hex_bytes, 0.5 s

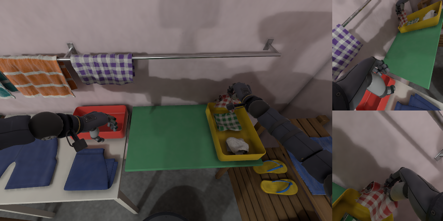R 335 551 572, -3 83 55, -4 -55 83, 0, tips 15 43 122, 21 58 125, 4 57 125, -12 52 122, -27 53 110. L -229 514 311, 5 100 7, -60 9 -80, 44, tips 15 -17 124, 21 -76 125, 4 -76 125, -13 -76 121, -28 -78 109. Base. Head 0 50. Camera 1527, 0 77 64, 100 0 0

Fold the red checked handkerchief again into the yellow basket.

7FD6748D97BC8007F8FFF8008008008008008008008008008008008008008008008008008008008008008B4800800800800800800800800800800800800800800800800800800800800
